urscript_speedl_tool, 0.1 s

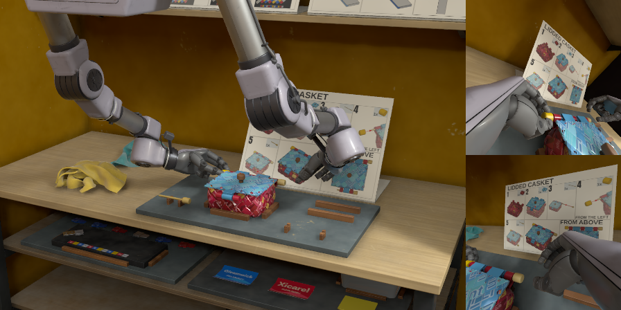R 182 591 1582, -61 74 30, 43 -2 90, 25, tips 15 27 125, 22 67 126, 5 67 125, -11 40 66, -27 38 59. L -31 607 1669, 83 36 -42, -46 0 -89, 10, tips 16 -32 124, 21 -57 125, 5 -58 126, -12 -43 56, -28 -40 51. Base. Camera 1484, 0 32 95, 100 1 0

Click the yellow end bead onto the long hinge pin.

speedl(in_tool([0.088, -0.046, -0.056, 0.06, -0.55, -0.46]), a=5) # right
rq_move(181) # right
set_thumb([0.000, 0.000, 0.000]) # right
set_index([0.000, 0.000, 0.000]) # right
set_middle([0.000, 0.000, 0.000]) # right
set_ring([0.000, 0.000, 0.000]) # right
set_little([0.000, 0.000, 0.000]) # right
speedl(in_tool([0.000, 0.000, 0.000, 0.00, 0.00, 0.00]), a=5) # left
rq_move(227) # left
set_thumb([-0.005, 0.046, 0.010]) # left
set_index([0.000, -0.026, 0.006]) # left
set_middle([0.000, -0.027, 0.012]) # left
set_ring([0.000, 0.000, 0.000]) # left
set_little([0.000, 0.000, 0.000]) # left
set_base([0.000, 0.000, 0.00])
